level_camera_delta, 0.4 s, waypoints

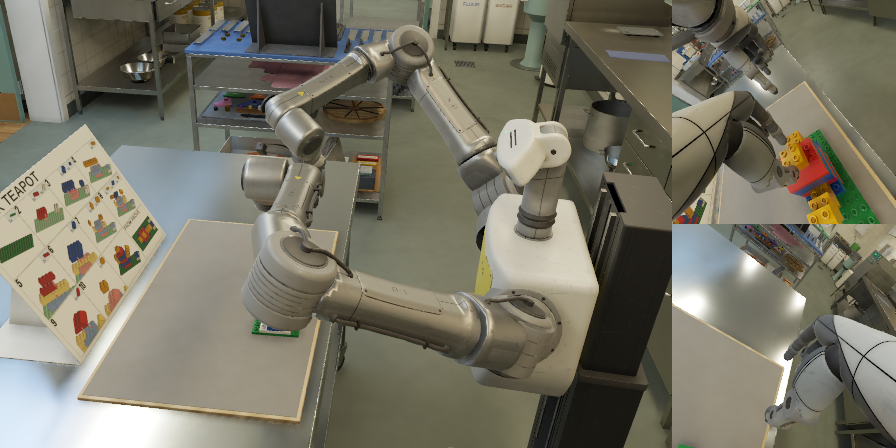R -50 695 1317, 0 100 0, 18 0 98, 46, tips 12 8 134, 16 93 135, 7 47 80, -11 43 71. L -84 703 1132, 0 100 2, -7 2 -100, 19, tips 15 -27 134, 16 -77 135, 7 -48 68, -11 -47 60. Base. Camera 1702, 2 50 87, 100 -3 0

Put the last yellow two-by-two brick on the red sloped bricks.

R500500500500500500499t500500500i500501500m500499500r500501500 L487474425499500500503t499503500i500500500m500502510r500504508 B500500500
